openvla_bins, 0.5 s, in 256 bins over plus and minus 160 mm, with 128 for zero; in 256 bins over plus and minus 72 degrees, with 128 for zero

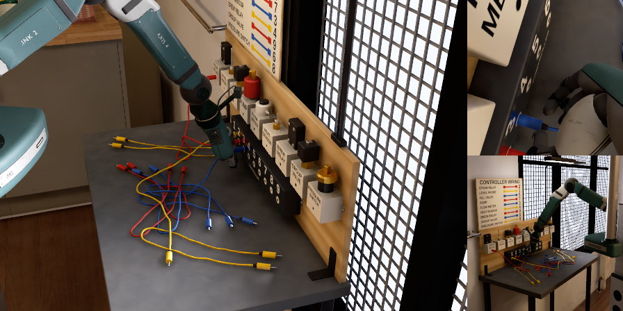R 1 -15 1523, 30 17 94, 11 97 -21, 12, tips 16 27 107, 18 64 108, 7 44 65. Base. Camera 808, 0 -87 -50

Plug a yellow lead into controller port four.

57 104 135 115 86 83 29 129 131 127 128 127 128 128 128 132 128 128 128
